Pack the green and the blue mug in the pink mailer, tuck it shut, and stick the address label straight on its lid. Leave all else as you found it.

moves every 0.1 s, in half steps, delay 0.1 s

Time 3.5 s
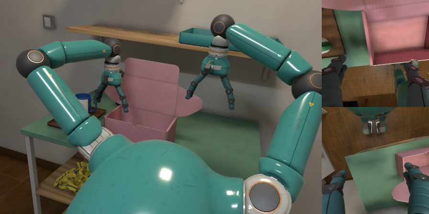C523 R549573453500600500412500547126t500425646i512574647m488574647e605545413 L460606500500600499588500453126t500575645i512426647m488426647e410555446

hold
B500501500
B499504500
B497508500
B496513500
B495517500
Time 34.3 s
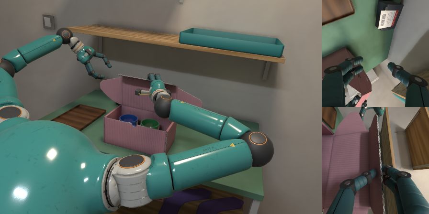C523 R500579501478484596495402482000t500494644i512511647m488507646e573591400 L443587558574566514538443572056t500537646i512464647m488464647e351580502

R505538511548500485500
R507538514545500485500
R507534514541502485500e492594517
R506528513531502489500e490570514
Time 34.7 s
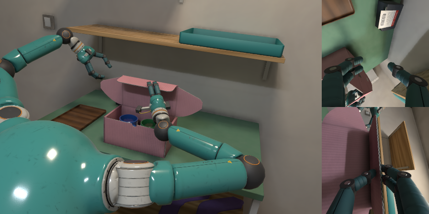C523 R500585503475456586485414452000t500494644i512510647m488507646e573612404 L443587558574566514538443572056t500537646i512464647m488464647e351580502

R505522508522500493500
hold
R503508505
R503504505500502500500t500519489i500477488m500482491
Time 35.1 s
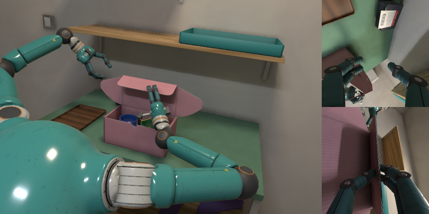C523 R501586503474451583484417446000t500494644i512510646m488507646e572618404 L443587558574566514538443572056t500537646i512464647m488464647e351580502

hold
hold
R504500502492500503500t500515493i500482492m500487494
R503496501480500506500t500505498i500494498m500495498
R502488499467502512500t500499500i500501500m500501500
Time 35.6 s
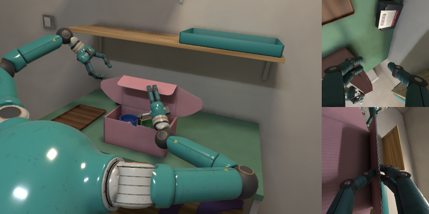C523 R501586503474454585485415449000t500494644i512510647m488507646e572615404 L443587558574566514538443572056t500537646i512464647m488464647e351580502

R501482497457502514500t500498500i500502500m500502500
R501480497450500516500t500497499i500503499m500502499e503396483
R501480497447500518500t500496499i500503499m500503499e497392481 Le500498500
R501478497447500518500t500487500i500511499m500512499
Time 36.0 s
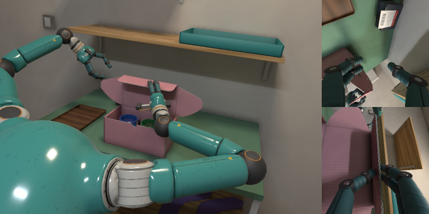C523 R501582503479485597496401484006t500490644i512515647m488512647e573595401 L443587558573566514538443572056t500537646i512464647m488464647e351580502

R501478497449500517500t500479501i500521499m500522499
R503476498450500516500t500476501i500528498m500528498e482418483
R505472497450500516500t500483501i500524498m500517500e481422482
R506468491453500516500i500508500m500506501
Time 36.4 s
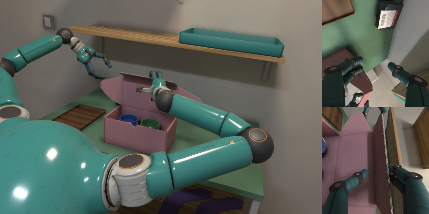C523 R502577502479519596507402521055t500466645i512541646m488537645e570577397 L443588558574566514538443572056t500537646i512464647m488464647e351580502

R510466479457500514500i500496501
R520464468463498512500
R540466462472496511500i500494501
R562472467479496509500
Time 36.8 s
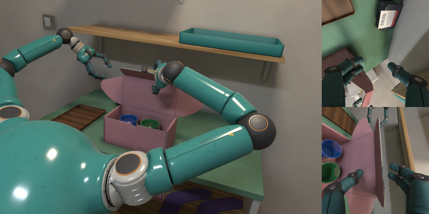C523 R507569496475542587515412546056t500463646i512537646m488536647e568570392 L443587558574566514538443572056t500537646i512464647m488464647e351580502

R585480480483494507500
R602490498483490507500 L502502499
R605502522481488508500e504510502 L506504498
R599514542481488508500 L511506498502500499500
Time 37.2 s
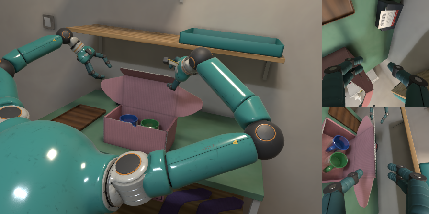C523 R524566494468550581516419556056t500463646i512536647m488536647e570573387 L443588558574566514538443572056t500537646i512464647m488464647e351580502

R591524562483490507500 L514508496
R587534575481490508500 L517510493
R577542574481490508500 L520510494499502498500
R567550569481490508500 L517508496
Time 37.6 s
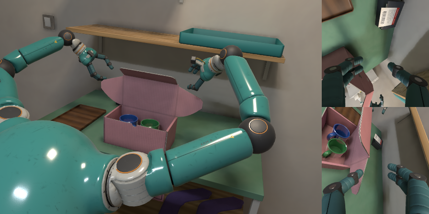C523 R545573510457559568515430570056t500463646i512536647m488536647e567576405 L447590557574566514538442572056t500537646i512464647m488464647e352581503

R556562556483490507500 L512506497e502494499
R543570541483492507500 L508504497
R531560525487494506500 L505500497
R517542515491496504500
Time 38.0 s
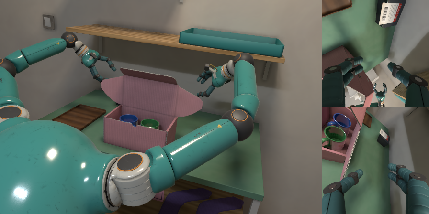C523 R555587519449565557513440579056t500463646i512536647m488536647e561580421 L449591556574565513538442572056t500537646i512464647m488464647e352580503

R509520506
hold
hold
R500500500
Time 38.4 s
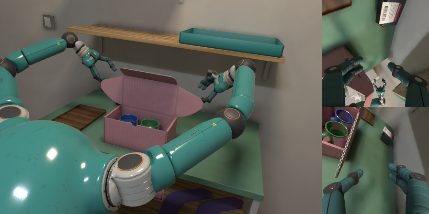C523 R556590520448565555512442581056t500463646i512536647m488536647e560581424 L449591556574565513538442572056t500537646i512464647m488464647e352580503

hold
hold
R496498491498500501500 L495500492
R493498478497502502500 L490502480496498501500
R488498467495502503500e520494461 L486502468493498500500
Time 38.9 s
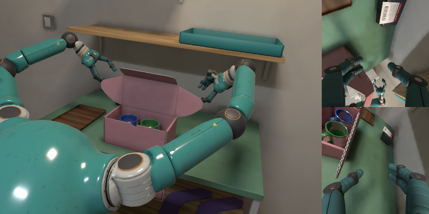C523 R555590519448566555513443581056t500463646i512536647m488536647e562581421 L448591555574565513538442572056t500537646i512464647m488464647e351580502

R485498459493502507500 L484502460491498501500
R480498455491504508500 L485502455488498500500
R478502455490504507500 L488504453488498500500
R475504459490504507500 L493506452487496502500
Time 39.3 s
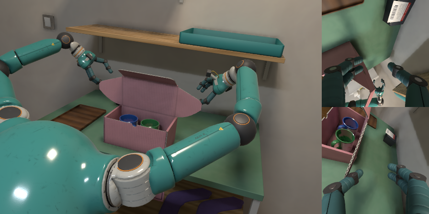C523 R552590510447567552518448584055t500463646i512536647m488536647e567580411 L445591546574567510537448577056t500537646i512464647m488464647e345580498

R473504463489506509500 L497506452486494500500
R468506466488506510500t500499500 L504506452484494498500
R464506471488506510500 L510508453484494501500
R460506479487508509500 L519508456482492502500
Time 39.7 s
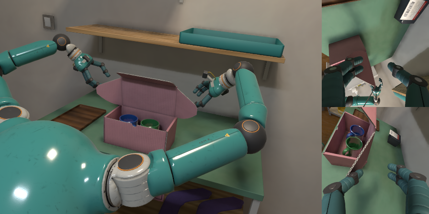C523 R545591501444567549524457587055t500463646i512536647m488536647e569581404 L445593535574567506533457584056t500537646i512464647m488464647e342580495

R458506487487506509500 L528506463484494501500
R457504500488504508500e496490505 L534504471487496502500
R457502511490500507500 L540502481488500500500
R460496524495494503500t500499500 L544498490494506502500
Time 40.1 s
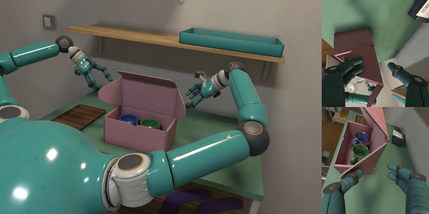C523 R536592499442568545530467589056t500463645i512536647m488536647e569579405 L451594528573569501530467589056t500537646i512464647m488464647e345579498

R466496532499488498500 L545496499501512502500m500499500
R469494532506480494500 L542494499507518500500
R470494527512476492500 L540494495512524500500e539492520
R476496518512478492500 L533494495514524500500
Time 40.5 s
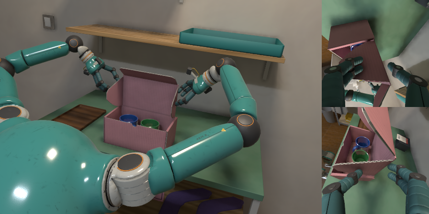C523 R528591505439569538518465592057t500462645i512536647m488536647e565579415 L460593526572569494540466585056t500537646i512464647m488464647e355579503

R483496511508482495500t500501500 L524496496512518500500
R490498507505490497500 L511500498507510500500
Rt500502500
L500500500m500501500
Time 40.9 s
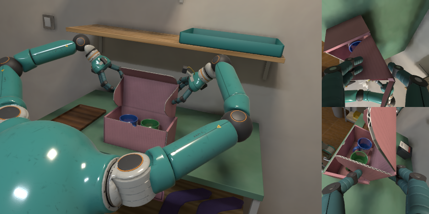C523 R525590507438570535506460591058t500461646i512536647m488536647e563579418 L464592526571570491550460577057t500537646i512464647m488463647e358578505

Rt500503500
L502500499
R499504496502498499500t500503500 L503504493503502498500
R496508491505494497500 L504508488506504498500
R493514483509492496500t500503500 L504514481509508499500m500501500
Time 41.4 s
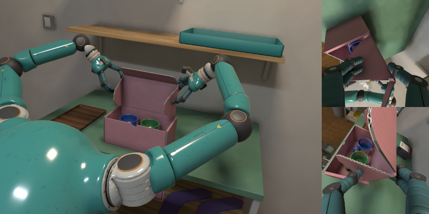C523 R525591507438570535505459591056t500463646i512536647m488536647e564580417 L465593525571570491551458575057t500537646i512464647m488463646e357578505

R491518479513488494500 L504520473512512497500
R492522477513486494500e515504471 L501524473515512497500m500501500
R490526478513486494500e515508471 L498526475515514497500
R490526478512486492500t500500499 L495528477513514498500
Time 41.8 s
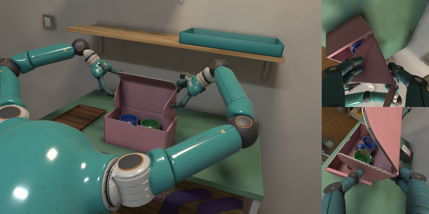C523 R523596501437569536494450586054t500465646i512537647m488536647e567582411 L465598519571569492557449565057t500538646i512464647m488464646e354580504

R493530478512486492500t500499500 L492530481513512498500
R496528479511488495500i500498499 L489532483512510500500t500498500
R500530481508490495500 L488530486509510499500
R500524486505494497500t500499500 L492524491507508500500m500501501
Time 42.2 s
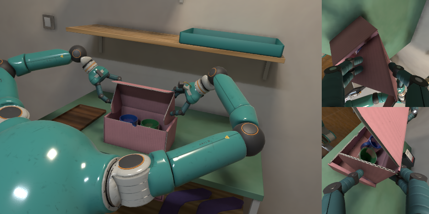C523 R522601497437569536485444581056t500464645i512538647m488536647e570585406 L463603515571570492561444556057t500539646i512464647m488464646e350581502

R499518491503496498500t500499500i500497500 L494518494504504499500t500497500
Ri500496500
R499504498t500499500 Lm500501500
Rt500499500 L500502500
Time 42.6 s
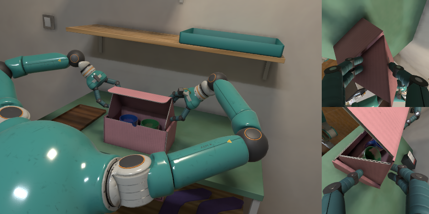C523 R522604496438569536482442580057t500463645i512538646m488536647e571586404 L462607514572569491562442553057t500538646i512464647m488464647e349582501

Ri500496500 Lt500496499
R502498499t500497500i500498500m500502500 Lt500499499i500498500m500499499
R511486495t500497500
R520468490499502498500t500497500 L501500497
R521436484494514494500t500499500i500499500 L499500496m500499500
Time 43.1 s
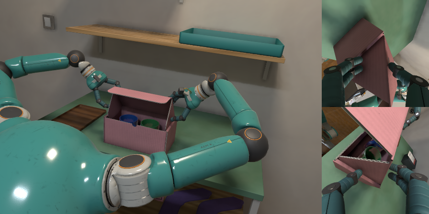C523 R524602495438570536482443580059t500461645i512537646m488538647e571585404 L462607514572569491562442553059t500539645i512463647m488463646e349582501

R514408477487526492500i500501500e488448489 L499500496501502502500t500498500m500499500
R488394474482538488500t500501500i500502500e478430495 L498500497
R461398477479544483500e467424512 Lm500499500
R427422491479544483500e458426530
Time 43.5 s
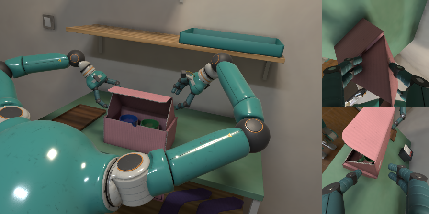C523 R524583490452578540496452588060t500460645i512537646m488538647e566571403 L462607514571570491563443552061t500540645i512463647m488462646e349582501

R401454503481540486500e450432545
R382482510483538485500e443442559 L501502497t500497500
R379498512484536487500e437458572 Lm500499501
R392512511486530490500e440472568
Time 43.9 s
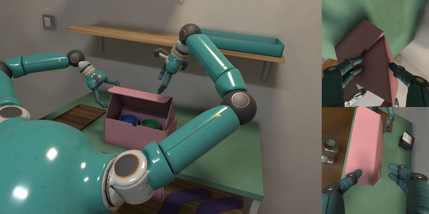C523 R499575491477589539520465592060t500461645i512538646m488538647e553558416 L461607514571570491563443552061t500540645i512463647m488462646e349582501

R417524509490522492500e452490558 Lt500496501
R453534505495514496500e478506536
R484542501 Lt500495500m500501500
R500544500
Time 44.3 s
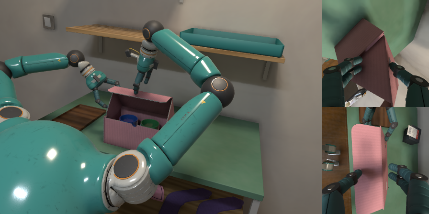C523 R488580492485592537530468590060t500461645i512538646m488538647e548558424 L461607514571570491563442552061t500540646i512463647m488461647e349582501

R502546503
R502544506 Lm500502499
R502546506
R503544508 L500498500
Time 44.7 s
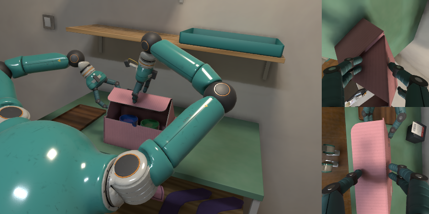C523 R488590492484592537530469590060t500461645i512538646m488538647e551563425 L461607514571570491563443552059t500537646i512463647m488461647e349582501

R504542514 L497494502t500500499m500502500
R507544517t500500501e506516506 L487482506t500502500m500502500
R508544519m500499500e506516506 L477474508t500503500m500501500
R507542517498500501500e504518509 L467472512
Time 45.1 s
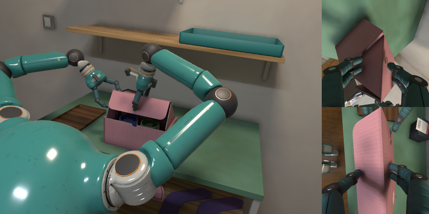C523 R489599495484592537530469590061t500460646i512538646m488539647e552567426 L460604514571570491563443552058t500537645i512462647m488463646e347581500

R505542516496500501500t500502500e504518509 L461476514m500499500
R503538508491500504500 L458484516
R499530498484500505500t500503500i500498500m500498500 L458490516
R496518491478500507500t500507499i500495500m500494500 L459494515
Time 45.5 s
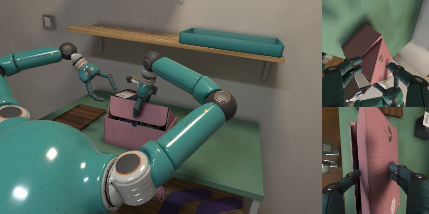C523 R489606497482593532530474592064t500458646i512538646m488542646e552570428 L451600517571570491563442552059t500539645i512462647m488462646e342581496

R497512488474500508500i500496500m500491500 L461494514
R497512488471500510500m500491500 L468494514
R496516486471500510500 L477496508
R495520489471500510500 L489498505
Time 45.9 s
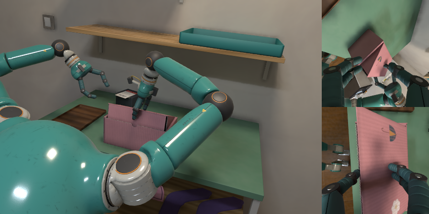C523 R488608494477596516531492595064t500460645i512535646m488547647e550572432 L443598520571570491563442552059t500539645i512462647m488462646e338581492

R497524492472500509500t500506499i500497499m500486499
R499524496477500508500t500507499m500485499
R499518498484500505500t500497500i500504500m500496500
R498510497491500504500t500495501m500500501
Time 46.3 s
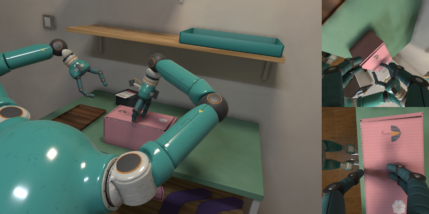C523 R488612493472596499531510595052t500466645i512533646m488536646e548575435 L442598520571570491563443552059t500539645i512462647m488462646e338581492

Ri500505501
Rm500501501
Rm500501501 L500502500
R500502500t500498500i500502500m500503501 L501502502t500496500i500504500m500504500
R499494498i500502500 L503508515503496501500t500488500i500512500m500512500
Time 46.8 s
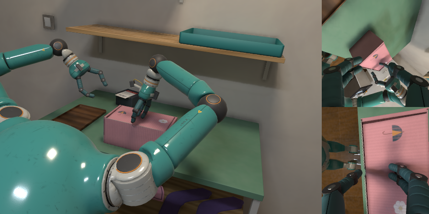C523 R488612492471596498531511594059t500461646i512538647m488538646e548575436 L442598520571570491563443552059t500539645i512463647m488462646e338581492

R501484497t500498500m500504501 L507516533507490503500t500488500i500512500
R509470499497512502500e497480492 L511526557510482505500t500490500i500511500m500511500
R523462502494528502500m500501500 L514536579514474507500t500494499i500505499m500505499
R540466507490550499500m500499500 L518544593518470510500t500497500i500503500m500502500
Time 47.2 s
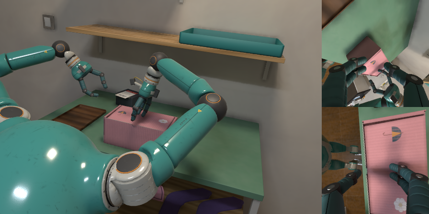C523 R489608492471596498537513592064t500459646i512539647m488541647e548572434 L444603530569572502560441555034t500526645i512475647m488474646e341582495

R557478510486568500500 L521546601520468508500t500494498i500505499m500504499e532504527
R568484513484580501500 L523548604521468510500t500487496i500511497m500510498e540506531
R572486515483586499500 L523548604523468509500t500499500i500501500m500501500e542508532
R570488516483588499500 L520550604521466510500t500505502i500497501m500498501e548510533
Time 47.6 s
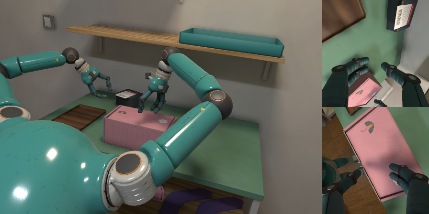C523 R502603495471596503578522559064t500459646i512539647m488540647e551569428 L448613552560575528551437559018t500517643i512482645m488481645e349584502

R570488516483588499500 L519548602521466510500e554514534
R570488516483586499500 L521546598520470508500e558516534
R565490515484578498500 L520542589519472507500e557512529
R547492510489558498500 L515530567515478505500e549510523
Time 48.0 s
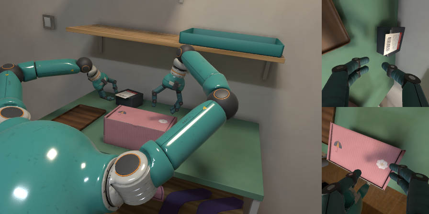C523 R518600498474596508596526496064t500459646i512540647m488540647e552566425 L452623575546573551542432560029t500524645i512478646m488477646e361587509

R530494506493538500500 L509518542509486503500
R514498503497520499500 L503510522505492504500
R503500501
hold
